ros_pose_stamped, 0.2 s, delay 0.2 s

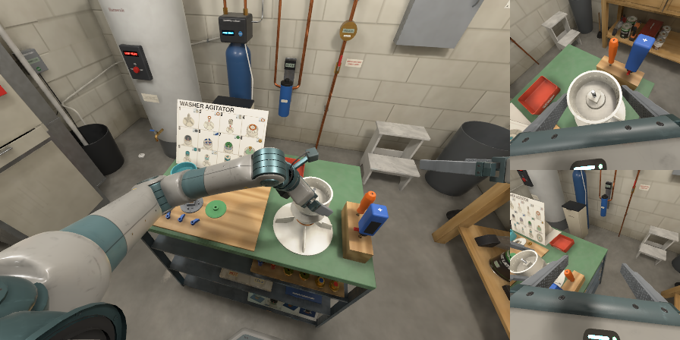R 611 -363 345, 69 35 -63, 37 -92 -11, 128. L 556 -62 193, 42 -49 -76, -76 -65 0, 128. Base. Camera 134 18 704, 68 17 -72, 24 -97 0
right_pose: {position: {x: 0.6108, y: -0.3635, z: 0.3451}, orientation: {x: -0.891, y: -0.151, z: -0.408, w: 0.130}}
right_gripper: {position: 0.1280}
left_pose: {position: {x: 0.5561, y: -0.0615, z: 0.1927}, orientation: {x: 0.852, y: -0.395, z: 0.313, w: 0.144}}
left_gripper: {position: 0.1278}
base: {forward: 0.0000, left: 0.0000, turn_left: 0.000}

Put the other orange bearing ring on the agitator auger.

right_pose: {position: {x: 0.6105, y: -0.3634, z: 0.3454}, orientation: {x: -0.891, y: -0.151, z: -0.408, w: 0.130}}
left_pose: {position: {x: 0.5528, y: -0.0578, z: 0.2038}, orientation: {x: 0.852, y: -0.395, z: 0.313, w: 0.144}}
left_gripper: {position: 0.1280}
base: {forward: 0.0001, left: -0.0001, turn_left: 0.000}
